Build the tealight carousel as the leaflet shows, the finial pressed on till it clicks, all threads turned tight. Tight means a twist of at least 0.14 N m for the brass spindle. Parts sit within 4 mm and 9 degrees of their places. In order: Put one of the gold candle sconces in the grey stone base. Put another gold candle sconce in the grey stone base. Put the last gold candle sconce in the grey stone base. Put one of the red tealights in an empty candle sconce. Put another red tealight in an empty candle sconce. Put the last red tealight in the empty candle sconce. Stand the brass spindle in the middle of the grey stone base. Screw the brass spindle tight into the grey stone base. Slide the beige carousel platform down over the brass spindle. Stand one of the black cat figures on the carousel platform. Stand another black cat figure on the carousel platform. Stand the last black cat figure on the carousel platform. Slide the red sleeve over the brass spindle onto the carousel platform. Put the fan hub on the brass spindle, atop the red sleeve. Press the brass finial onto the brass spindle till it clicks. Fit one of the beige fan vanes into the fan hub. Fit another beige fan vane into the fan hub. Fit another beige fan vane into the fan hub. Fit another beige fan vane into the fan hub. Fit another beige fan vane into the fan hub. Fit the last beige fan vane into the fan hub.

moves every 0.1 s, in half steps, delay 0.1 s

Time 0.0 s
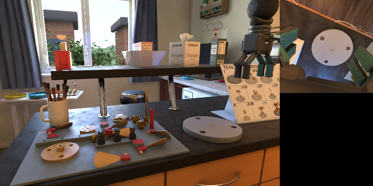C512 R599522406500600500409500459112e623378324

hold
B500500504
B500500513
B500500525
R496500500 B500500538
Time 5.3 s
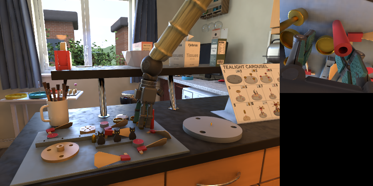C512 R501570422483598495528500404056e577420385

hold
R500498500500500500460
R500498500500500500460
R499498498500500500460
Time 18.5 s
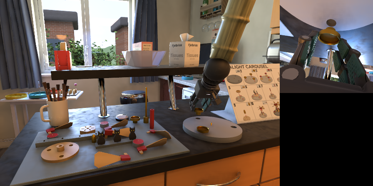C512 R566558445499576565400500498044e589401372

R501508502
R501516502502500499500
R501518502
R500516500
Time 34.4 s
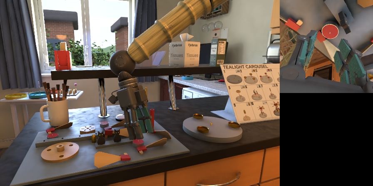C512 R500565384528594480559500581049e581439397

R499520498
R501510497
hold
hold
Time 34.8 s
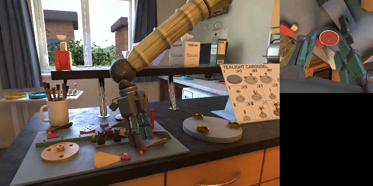C512 R501570384528594479559500581049e579441398

R500500500501500502460
R500500500501500502460
R499498498500500500460
R499498498500500500463
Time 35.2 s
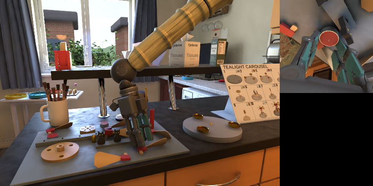C512 R501570384527594480559500581037e580441398

hold
hold
hold
hold
R499478498
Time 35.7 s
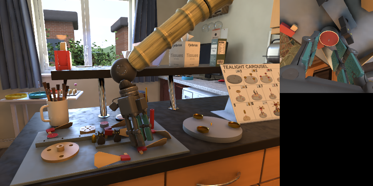C512 R501570384527594480559500581036e580441398

R507456502
R537446511500498500500
R571448522500494500500
R598458530499492498500
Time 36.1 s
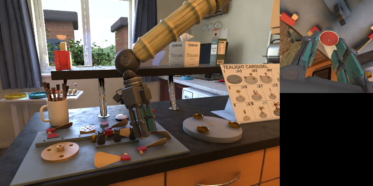C512 R506561386527594480558500581036e587438398

R612470538501492497500
R614476539501492497500
R613476535501490497500
R602480531501490497500
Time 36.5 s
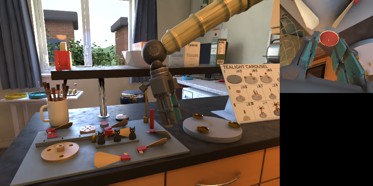C512 R529554394527594482553501585036e614438400

R591486529501492497500
R582488528500494496500e583512487
R581490526500494496500e556474474
R583492525500492496500e531432460
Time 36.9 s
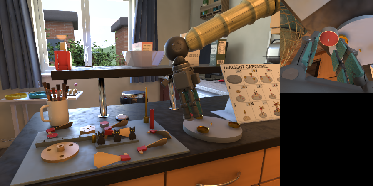C512 R549551400528594483548501588036e638443398

R580490524501492497500e510406449
R576492524501494497500e481386441
R573492523501494497500e458382437
R571494522e453396441
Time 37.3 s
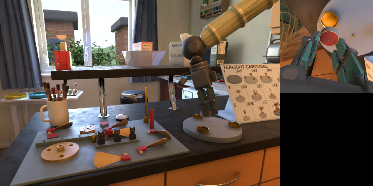C512 R566550406530594485544501590036e641425388

R584494527502494499500e455410440
R605496538502490499500e458420441
R612504540500490500500e455436451
R602514535500492500500e446454467
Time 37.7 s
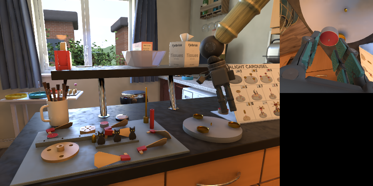C512 R586550413531594486539501592036e632405375

R567522523e438474485
R527528509501498497500e434492502
R504526500e441500508
R497518499e459500505
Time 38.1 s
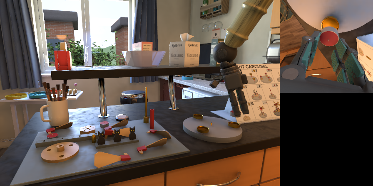C512 R599555417532594487536501593036e620399371

R499506498e478498500
Re493498498
hold
hold
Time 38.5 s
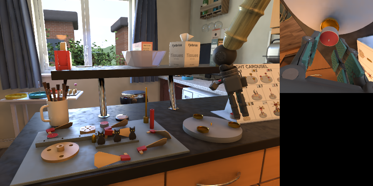C512 R599557417531594487536500593036e614399372

hold
hold
R499508498
R499518496503500501500
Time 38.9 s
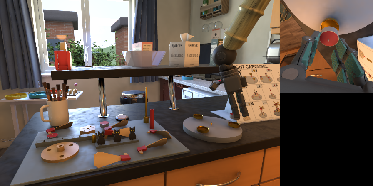C512 R598557417531594487536501593036e614399372

R499520496
R499518498
R499516498
R499516498
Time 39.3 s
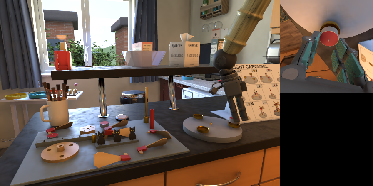C512 R598561416531594488536500593036e613401374

R500514500
R500514500
hold
hold
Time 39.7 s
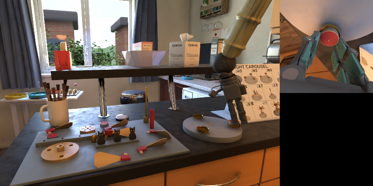C512 R598564417531594488536500593037e612403376

hold
R499502498500500500514
hold
hold
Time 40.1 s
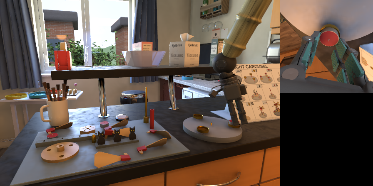C512 R598564417531594488536500593041e612403376

hold
R501488497
R501470497
R483454500498490501511
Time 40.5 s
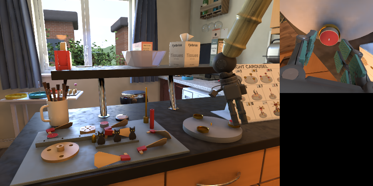C512 R598563417531594488536500593051e612403376

R451446502494476507500
R420452505491460510500e526490490
R397466506490446513500e519506503
R383476507491440514500e517518517
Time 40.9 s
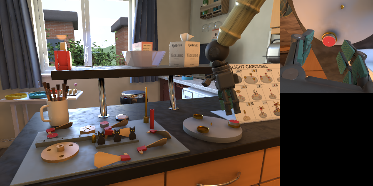C512 R586553417528596490514506599062e617399372

R381476508491438516500e516526524
R381476508491436516500e509530529
R380480506492436514500e500536532
R378484507494436513500e490538534
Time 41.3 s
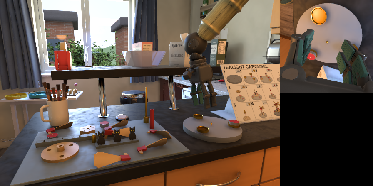C512 R560548419520598495466512593062e619404376

R377488510497436514500e482540537
R376494508499434513500e473542536
R378500507499434513500e463544536
R378504507500434511500e454544535
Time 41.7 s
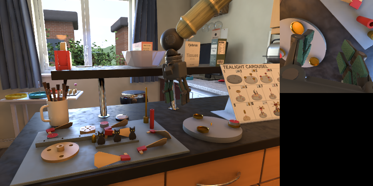C512 R533546421513599500425510565062e614412384

R376508508502434510500e446544532
R377516510504434511500e438546529
R379522509504434511500e432544524
R381526508506434509500e426544520
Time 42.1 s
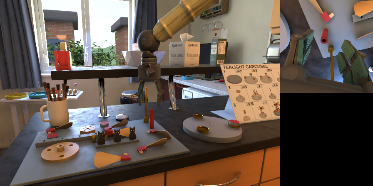C512 R506549424505600505402504521062e601422391

R380530506507434508500e423546517
R381532508509436507500e423548513
R383532507509436507500e422548509
R393530506511440506500
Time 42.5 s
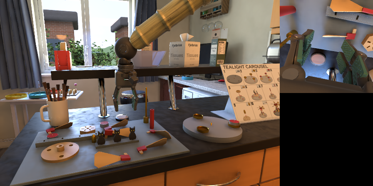C512 R481555425497600509404500472062e584432394

R408526506510448505500
R429520504508462503500
R451512502506474504500
R472506500506486504500
